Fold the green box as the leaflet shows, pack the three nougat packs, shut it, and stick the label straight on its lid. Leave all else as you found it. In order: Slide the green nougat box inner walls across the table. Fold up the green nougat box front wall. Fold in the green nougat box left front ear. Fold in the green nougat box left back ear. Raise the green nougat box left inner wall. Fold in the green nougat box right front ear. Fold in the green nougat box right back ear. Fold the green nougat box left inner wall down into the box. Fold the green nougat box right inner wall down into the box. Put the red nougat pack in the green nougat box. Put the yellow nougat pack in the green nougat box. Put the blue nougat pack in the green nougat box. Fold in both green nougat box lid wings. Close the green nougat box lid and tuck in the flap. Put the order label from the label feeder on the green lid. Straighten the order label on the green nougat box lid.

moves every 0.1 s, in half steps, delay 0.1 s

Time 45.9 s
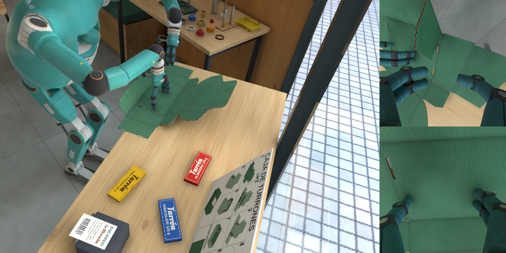C545 R489735528512599497534498594111t500436646i512564647m488563646e434678473 L499726582499589454520545587046t500532630i512469631m488469631e474664678

R493528501495500504500 L594534473501532460500
L595534462501530463500
L594534458500528464500e529532446
L590532459499526467500
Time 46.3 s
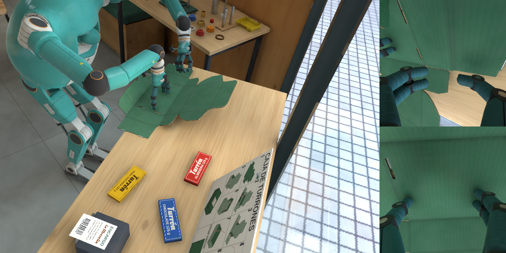C545 R489735528512599498534498594111t500435645i512563647m488563646e434678473 L518733578512587452553535577046t500532630i512469631m488469631e477671671

L556520473501516479500
L520506489
L503500497
hold
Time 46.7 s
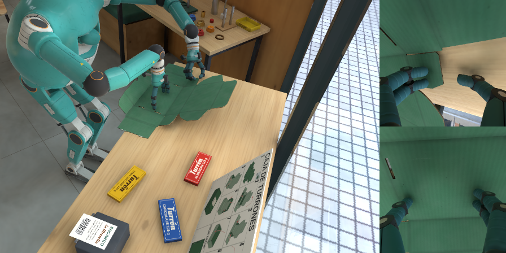C545 R489735529512599498534498594111t500435645i512563647m488563646e434678473 L530738572519584450567526569046t500532630i512469631m488469631e481675663

Rt500505501i500493501 L501502494
L492502473
L481498451
Ri500493502 L473486447499500506500
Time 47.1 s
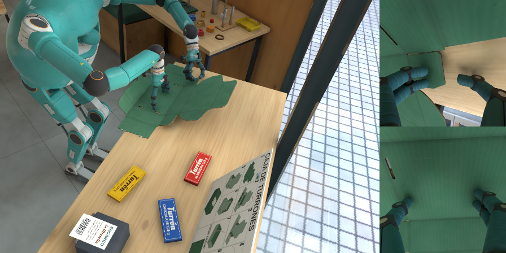C545 R489735529512599497534499594112t500435645i512563646m488563646e434678473 L530738570519584450567526570046t500532630i512469631m488469631e481675662

L470474460500502510500
L470460478499502518500
L468452489500502526500
L471448483501498533500t500500499
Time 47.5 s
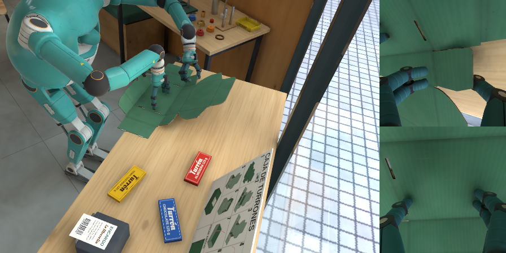C545 R489735529511599497535499594112t500435645i512564646m488563646e434678473 L523732562513585450565531569047t500533630i512469631m488469631e483674657

Ri500492503 L475456466503492539500
L481470448507484541500t500499499e520484432
Rt500505501 L491484438510478541500t500498499
L499500434512474537500
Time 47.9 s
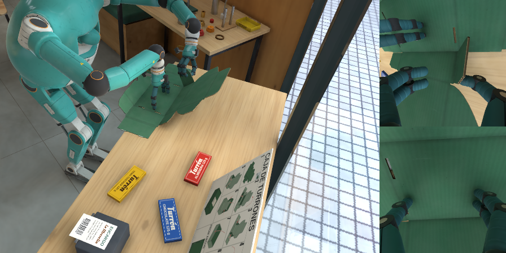C545 R489735528512599497535499594111t500435645i512564646m488563646e434678473 L517723555493587452550545574048t500534630i512469631m488469631e486671649

L503516436511474530500
L508528443509480518500t500498500
L510536451509484511500t500498500
L509530470
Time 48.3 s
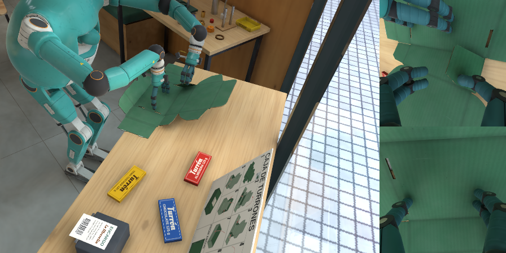C545 R489735528512599497534499594111t500435645i512564646m488563646e434678473 L517725542482588457526547584046t500532629i512469631m488469631e488671630

Rt500505502 L505514493502498499500
L498486530495510491500
L494464559489520483500
L497468579485528471500t500501501e494482610
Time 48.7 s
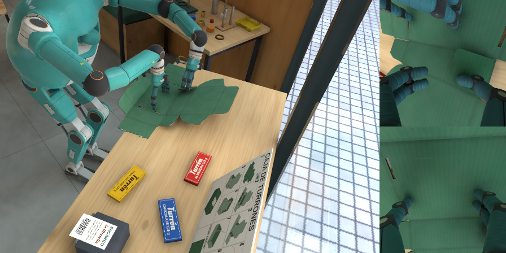C545 R489735528511599497535499594111t500435646i512564647m488563646e434678473 L517727541483589458526546585045t500531629i512469631m488469631e488672629

L502486588486532463500
L512496595489524470500
Rt500506501 L518498596493510488500t500501500
L502500588487490513500
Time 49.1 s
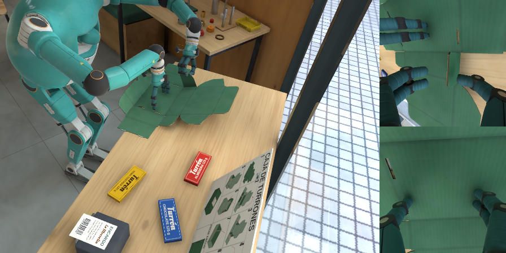C545 R489735529512599497535499594111t500435646i512563647m488563646e434678473 L518722559494587451552545573046t500532630i512469631m488469631e485670652

L479504579481472533500
L465506572477464542500e453500592
Rt500506500 L460504565477462544500
L459506564475462546500
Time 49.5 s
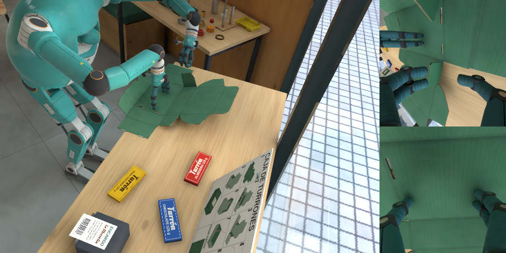C545 R489735528512599497535499594111t500435646i512564647m488563646e434678473 L514722576488578439530561573046t500532630i512469631m488469631e477671671

L459508564475462546500
L459514567477462544500
R493526501 L460518565477464544500
Rt500505502 L461524567475464546500e437488556
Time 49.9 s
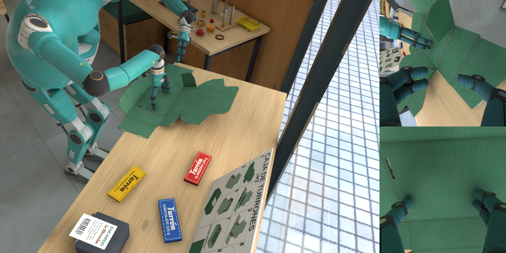C545 R489735528512599498534498594111t500435645i512564647m488563646e434678473 L504723589485562423486576563047t500532630i512469631m488469631e464670688

Ri500491502 L462526564475464543500e441484548
L467522555480470536500e449494539
L473520540484478528500e449524533
Rt500506502 L478516533486480524500e445540531
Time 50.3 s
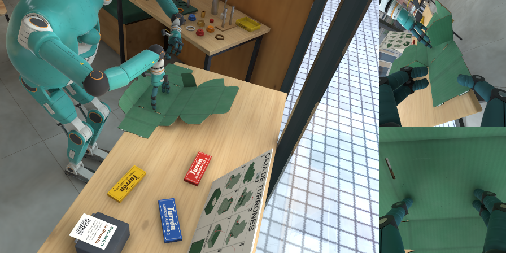C545 R489735529512599497535498594111t500435645i512563647m488563646e434678473 L495726602491544411449575542047t500532630i512469631m488469631e452667699

L481512531488482520500e447536527
L488510520494490512500e468522515
Le491506505
hold
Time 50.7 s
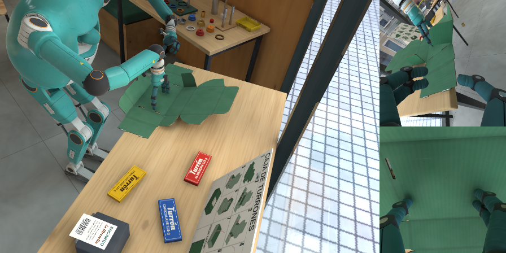C545 R489735529512599497535499594111t500435646i512563646m488563646e434678473 L491728608497536407435570529047t500532630i512469631m488469631e442674704

Rt500506501i500491503
L502508499
L501534494e496542495
L505554491e494572489
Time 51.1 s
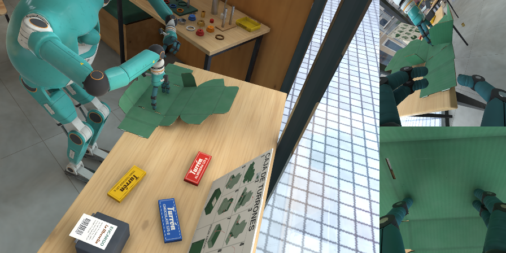C545 R489735528511599497535499594111t500436646i512564647m488563646e434678473 L491729608497536407435570530047t500532630i512469631m488469631e442674704

L516550482e501574482
L527534476e511560476
L535512470e520546474
L536492471498502501500e520534477
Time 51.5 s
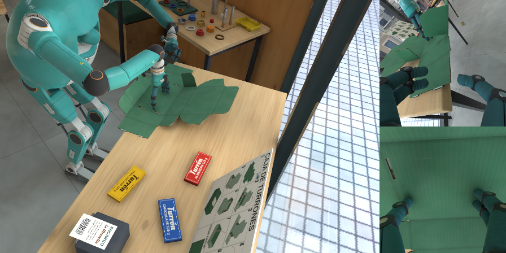C545 R489735528512599497535499594111t500436646i512564647m488563646e434678473 L494738604496536407435570530047t500532630i512469631m488469631e442689700

L525466480497502500500e509522485
L511446488495504497500e497510497
L504436489494506492500
L502434483491510489500
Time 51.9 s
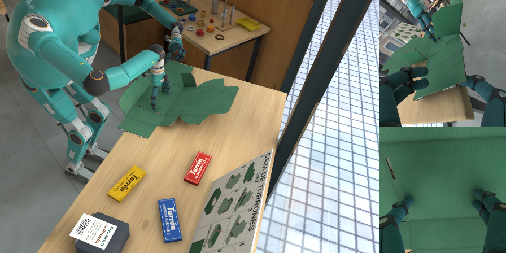C545 R489735528511599497535498594111t500436646i512564647m488563646e434678473 L499732600495535406436571530047t500533630i512469631m488469631e444694697

Rt500505501i500490502 L501432476489512483500
L498434468487512480500
L494438464487510480500t500499500
L493444459487510480500
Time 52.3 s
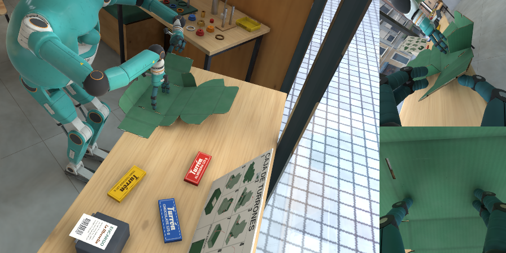C545 R489735529512599497535498594111t500435645i512563647m488563646e434678473 L499718595491528404447580529047t500533630i512469631m488469631e446693696

L491448453485512478500t500498500e519512482
L487454449487512477500
L486458444486512476500
Rt500506501 L485464440484514474500t500499499
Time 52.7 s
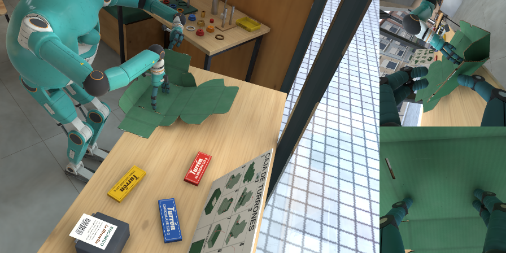C545 R489735529512599497535498594111t500435645i512563647m488563646e434678473 L496706585486520403463590524046t500532630i512469631m488469631e450696693

L483472437484512474500
L480480434487510474500
L479486432487510474500e525528454
L481490438487510477500e522526454
